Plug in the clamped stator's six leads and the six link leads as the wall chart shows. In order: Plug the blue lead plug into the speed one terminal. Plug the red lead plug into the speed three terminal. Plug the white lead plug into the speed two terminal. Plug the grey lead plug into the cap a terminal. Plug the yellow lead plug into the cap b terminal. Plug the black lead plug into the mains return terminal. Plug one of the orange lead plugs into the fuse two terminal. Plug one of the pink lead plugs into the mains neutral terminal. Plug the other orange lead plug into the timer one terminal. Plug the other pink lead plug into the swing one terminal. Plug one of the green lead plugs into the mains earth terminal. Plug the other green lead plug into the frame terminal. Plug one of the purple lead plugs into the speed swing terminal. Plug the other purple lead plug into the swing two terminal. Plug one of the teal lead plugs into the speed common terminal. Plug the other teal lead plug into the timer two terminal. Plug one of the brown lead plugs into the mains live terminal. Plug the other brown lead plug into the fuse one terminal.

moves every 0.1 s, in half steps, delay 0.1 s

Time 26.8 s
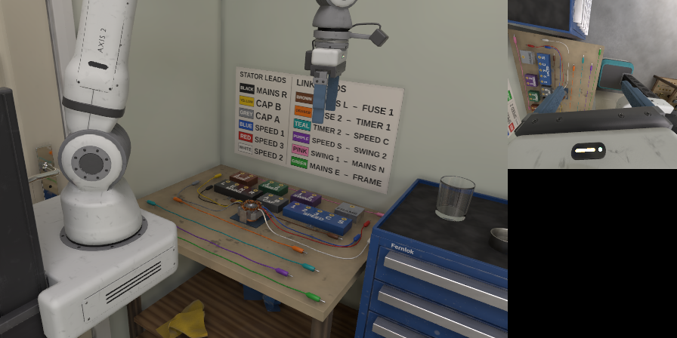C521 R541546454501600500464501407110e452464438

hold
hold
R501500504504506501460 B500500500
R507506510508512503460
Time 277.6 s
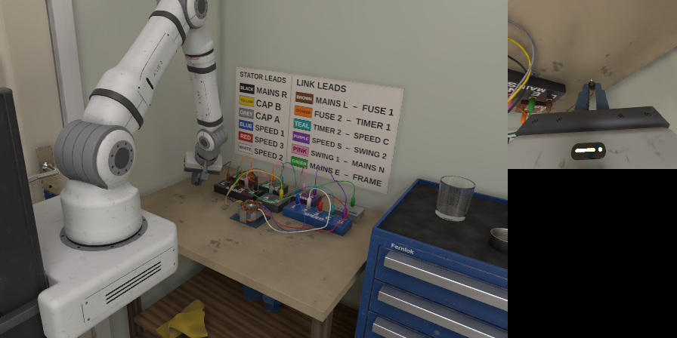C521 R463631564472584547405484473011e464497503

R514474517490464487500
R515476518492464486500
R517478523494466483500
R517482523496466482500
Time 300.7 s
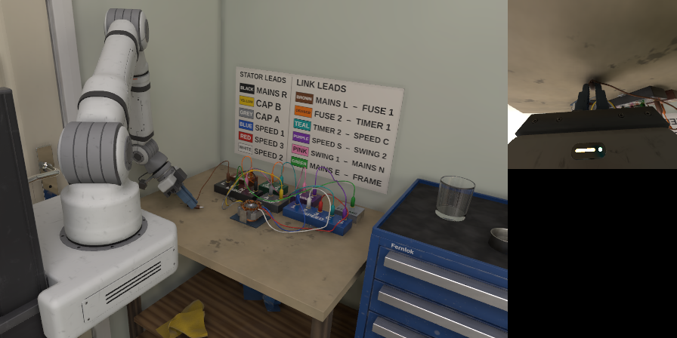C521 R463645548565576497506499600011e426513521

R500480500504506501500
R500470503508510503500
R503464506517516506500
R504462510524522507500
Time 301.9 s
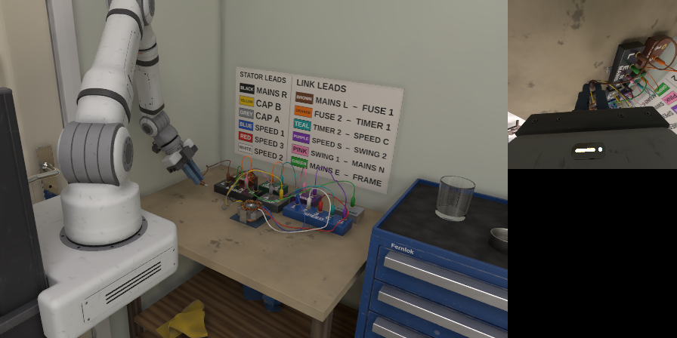C521 R467626556556583506546463581011e433496509

R518478533527526507500
R518480533527526507500
R518482535527526507500
R520484537527526507500
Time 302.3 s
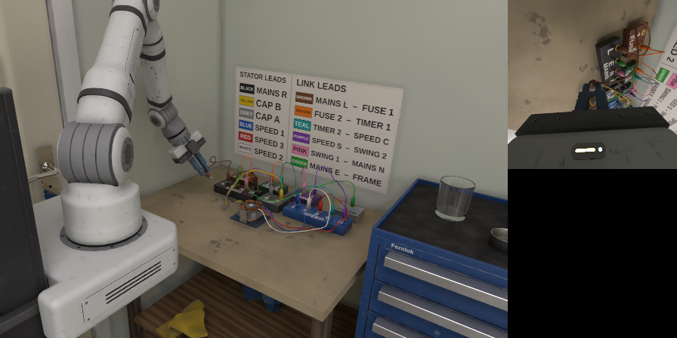C521 R471622563553584512563452561011e437494507

R520486537527526507500
R520486537527526507500
R520488537527526507500
R521490538527526507500
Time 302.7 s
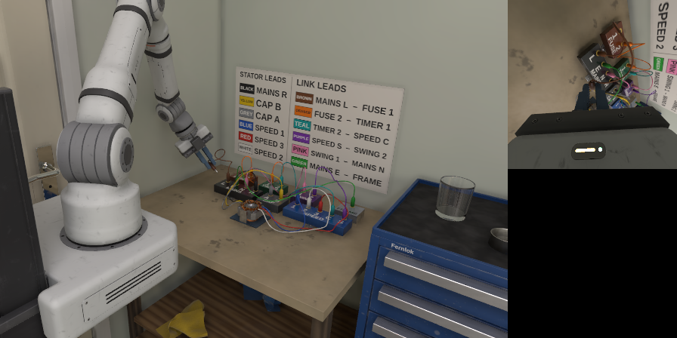C521 R474619570551584517574447541011e439494507

R522492537527526507500
R521494538527526507500
R521496538527526507500
R524496538527524507500
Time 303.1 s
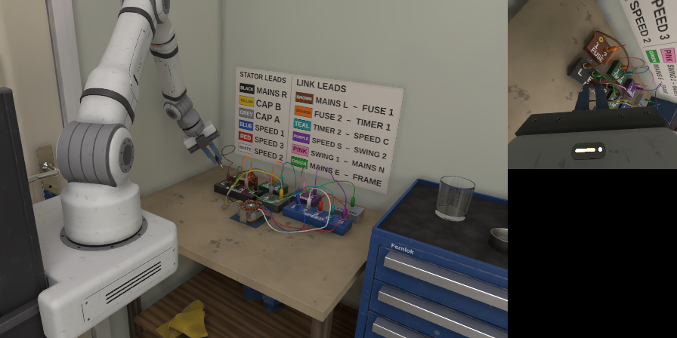C521 R480617579551583525583446511011e442496508

R524496538527524507500
R521496538527526507500
R521500538527526507500
R522502537527526507500
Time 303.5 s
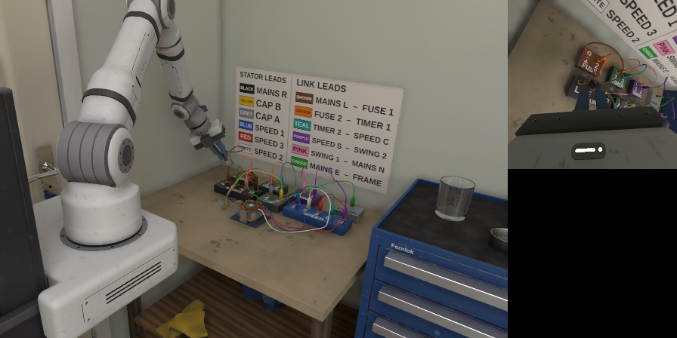C521 R484616586551580530586450488011e445499510

R524504538527526507500
R522504537527526507500
R522506537527526507500
R521510535528526506500
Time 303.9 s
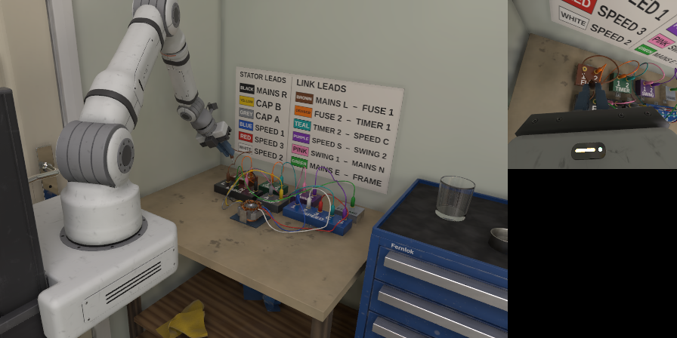C521 R489617595553577535583460462011e447503514

R521514535528526506500
R521516533527526507500
R520520528528526509500
R517524526528526509500
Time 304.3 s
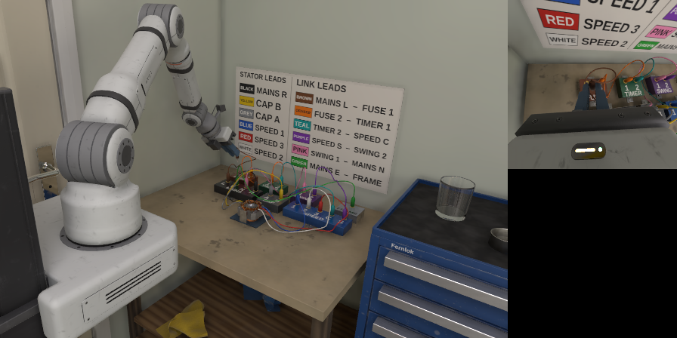C521 R494620603558571540574476437011e448510518

R511524517527526507500
R507520510525524506500
R503514506521518504500
R501510501514514503500
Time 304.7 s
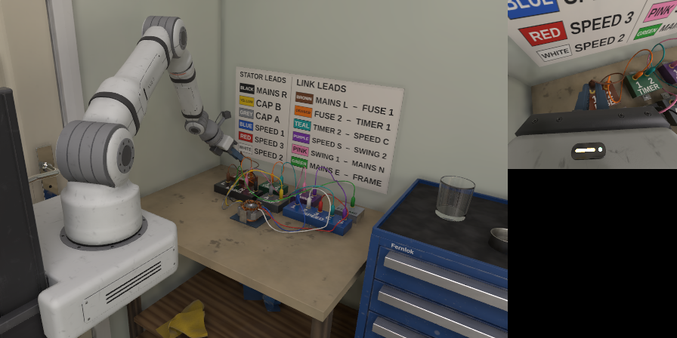C521 R497625607561567542561494421011e449517522

hold
R500500500501502501500
hold
R500500500
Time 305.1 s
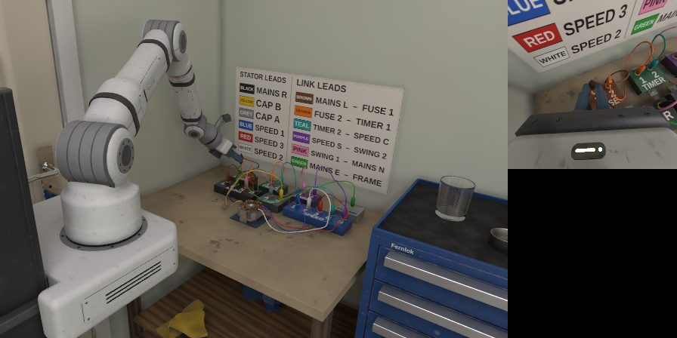C521 R497626608563565543556499417011e449518523

hold
hold
R499500499
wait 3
R500512497500502503500
R501524496501502504500
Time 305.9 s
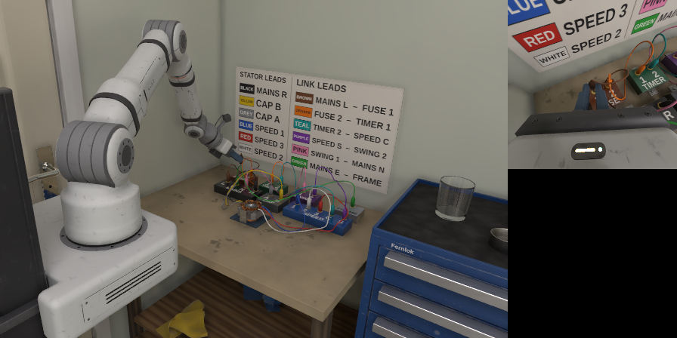C521 R497626607563565543556500417011e449518523

R501526499
R504518501
R506512503
R506510503
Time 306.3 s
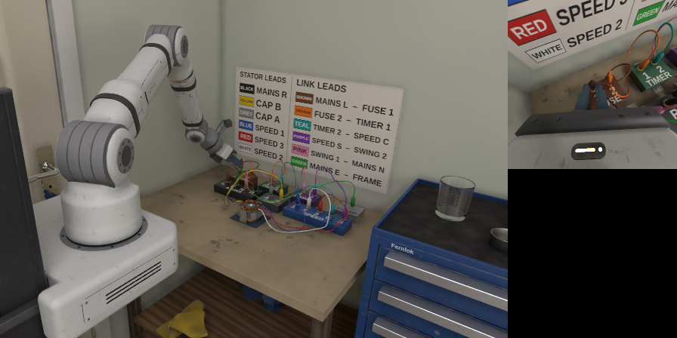C521 R498631607562566542556501417011e449521524

R507508504
R507508504
R503510503
R500512500
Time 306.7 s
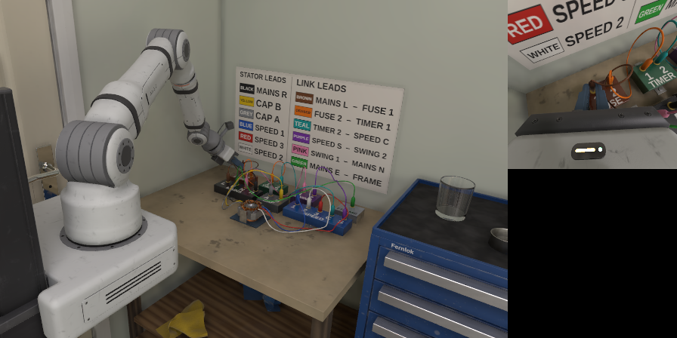C521 R499633608562566542556501417011e450524525

R499516499
R499522499
R497526500
R499528499
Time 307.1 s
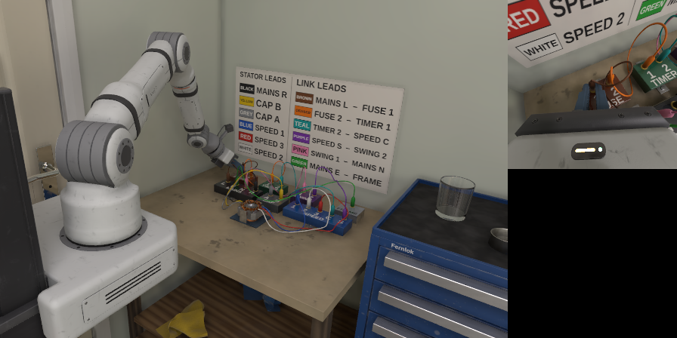C521 R499635608563565543555501417011e450525526

R499528499
hold
R499512499
R499504499
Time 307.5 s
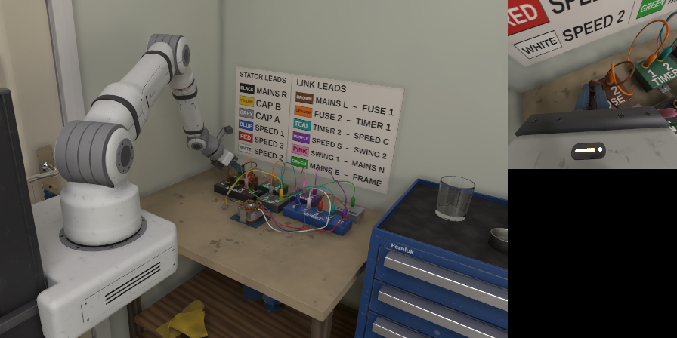C521 R499636608564564543555501417011e450527526

R499500499
R500496500
hold
hold
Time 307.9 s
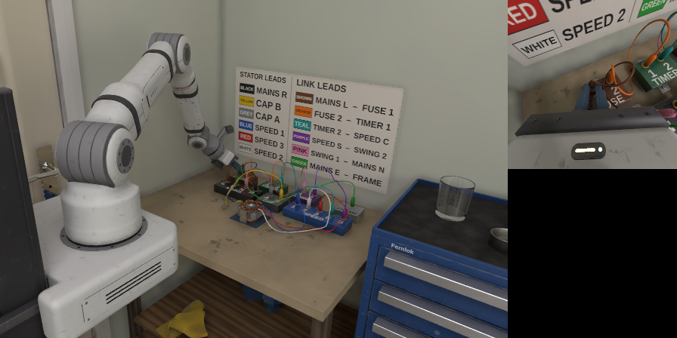C521 R499636608562566542556501417011e451526526

R500496500500502500512
hold
R499496499500500500500
R499498499
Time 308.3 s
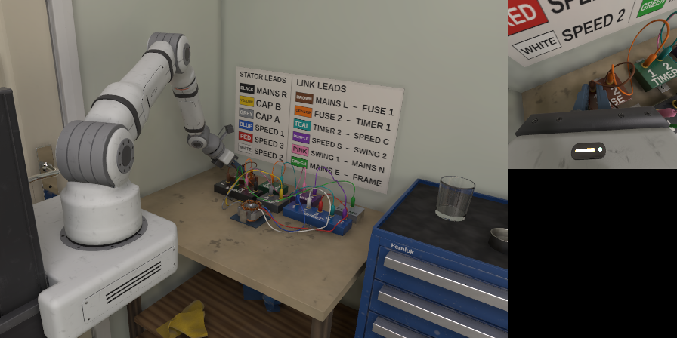C521 R499636608562566542555501416019e451526526

R497498497
R487490493
R475476483
R458460472
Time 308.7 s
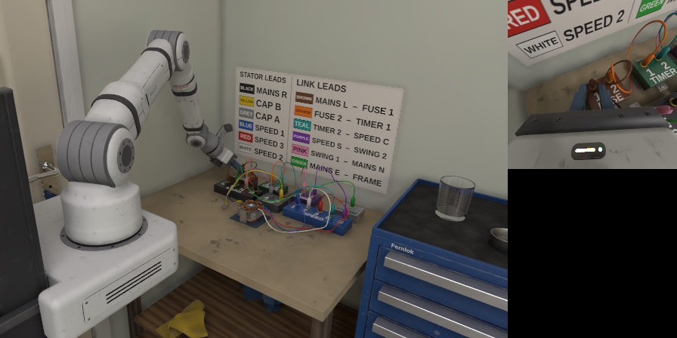C521 R497634607562566542555501417023e450525525

R448450464
R459438470500502500500
R477428480500506500500
R487414482500510500500
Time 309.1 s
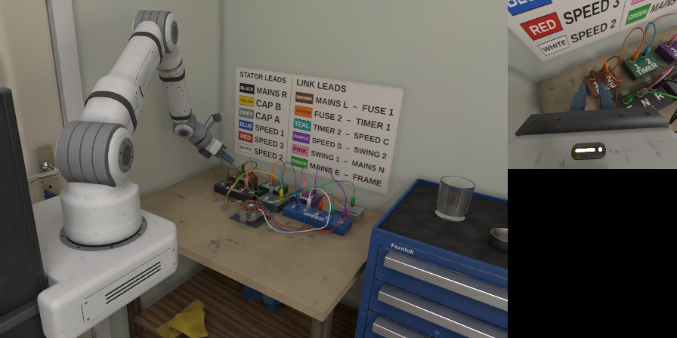C521 R488623601563566542555501416023e444513521

R490402476500514500500
R502398465500514500500
R516406453500514500500
R537422441499514499500
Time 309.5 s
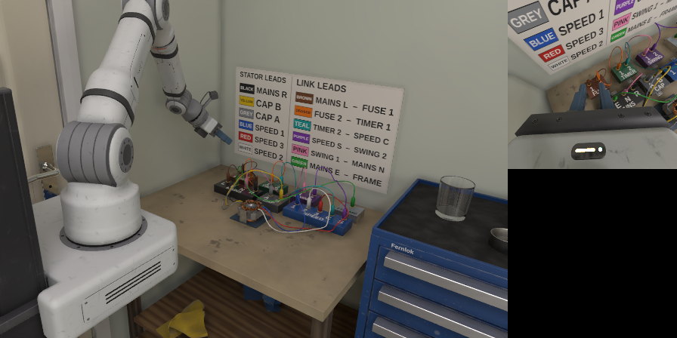C521 R487602594566566536547502412023e441499511

R554436432499516499500
R568452427500516500500
R572466425500514500500
R577476424500514500500
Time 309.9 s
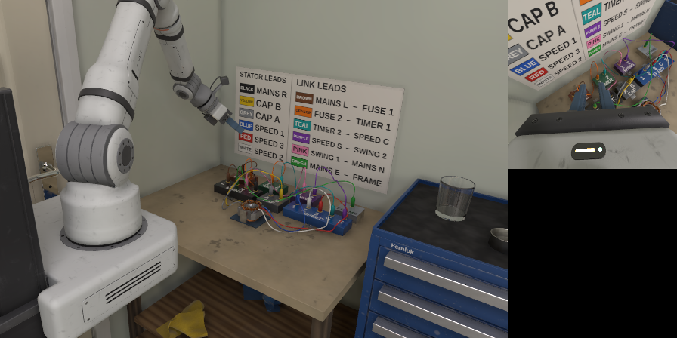C521 R499590580570566529537502407023e444488500

R577480424500516500500
R579484424500516500500
R579488424500514500500
R579492424497514500500
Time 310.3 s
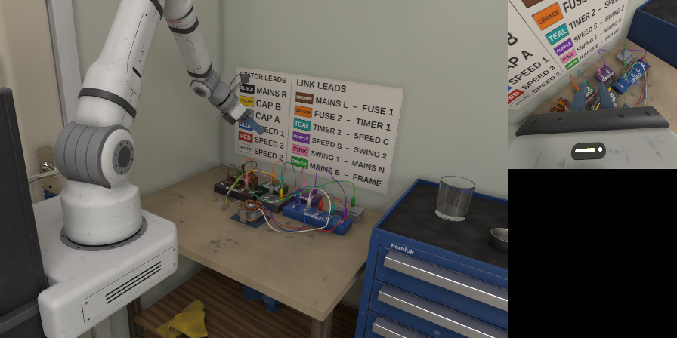C521 R514586565572566522528502404023e451482491

R581492425499514499500
R581494425500516500500
R581496425500516500500
R581496425500514500500
